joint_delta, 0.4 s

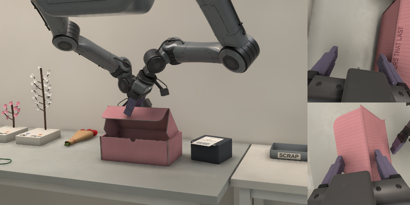R joints 27 24 -66 107 -56 -43 38, 317 62 203, 9 50 -86, 99 2 12, 72. L joints 49 18 -78 47 -52 3 17, 513 74 88, -2 -50 -87, -100 0 3, 94. Torso joints 700. Base. Camera -1055 -613 486, 91 39 -17, 39 -92 -3

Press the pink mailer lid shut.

R489503487483558492452499 L499508474526516505516500
